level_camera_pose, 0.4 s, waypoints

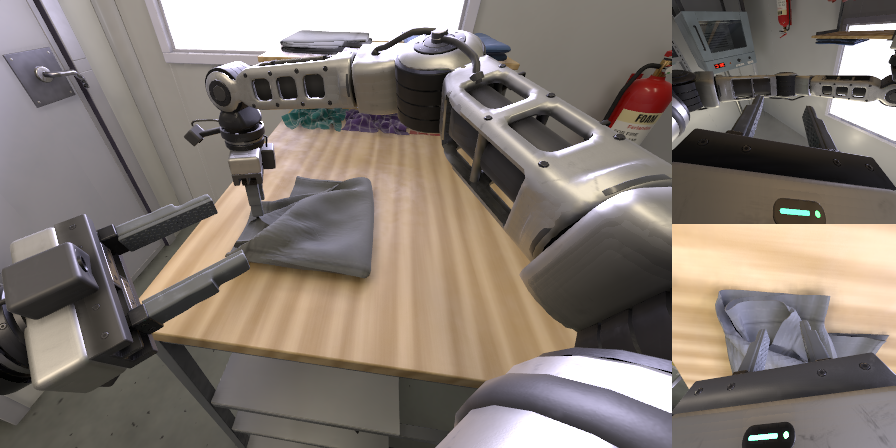R -153 323 452, -1 100 0, -16 0 99, 44. L -102 162 177, 81 -10 58, -58 -29 76, 56. Base. Head -34 40. Camera 1191, 0 64 77, 100 0 0
R462581363499600500484500599044 L474541294581490558442471576056 B500500500 E500500

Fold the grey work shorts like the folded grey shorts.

R464591366500600500497500600051
